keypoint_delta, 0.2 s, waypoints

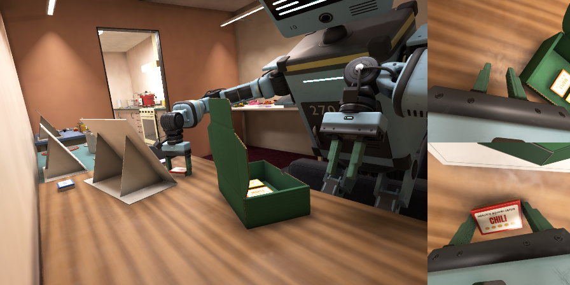R -174 306 955, 0 100 1, -89 0 47, 85. L 244 188 480, -39 87 -31, -62 1 79, 30. Base. Camera 321, -2 21 98, 99 11 0

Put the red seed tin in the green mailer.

R500500500486500508515500492 B500500500
